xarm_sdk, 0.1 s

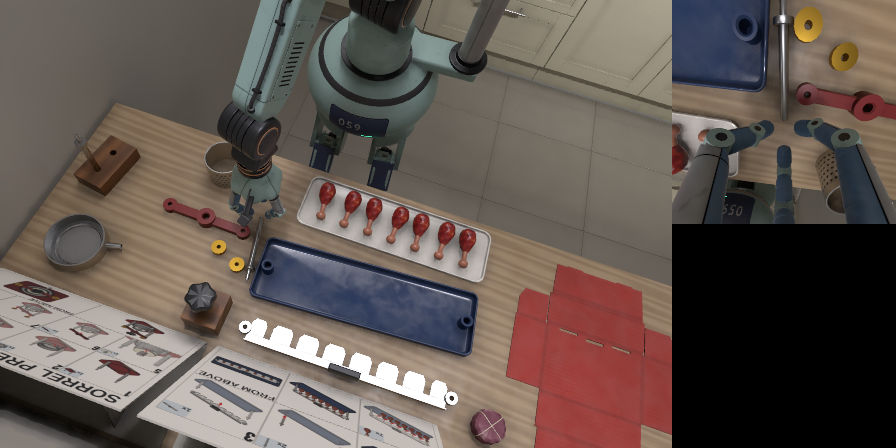R 397 -128 55, -1 1 -100, -39 -92 -1, 28, tips 0 -22 147, 19 11 146, -19 11 146. Base. Camera 826 71 910, -46 -5 -89, -27 96 9
arm.set_servo_cartesian([397.5, -128.1, 54.8, -179.7, 0.7, -22.9])
arm.set_gripper_position(166)
arm.move_thumb(0.0, -21.9, 146.6)
arm.move_index(19.4, 10.7, 146.4)
arm.move_middle(-18.5, 11.0, 146.2)
base.move(0.0, 0.0, 0.0)

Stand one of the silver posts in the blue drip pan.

arm.set_servo_cartesian([397.7, -128.1, 52.8, -179.7, 0.6, -22.8])
arm.set_gripper_position(165)
arm.move_thumb(0.0, -21.6, 146.5)
arm.move_index(19.5, 10.7, 146.3)
arm.move_middle(-18.5, 11.1, 146.1)
base.move(0.0, 0.2, 0.0)
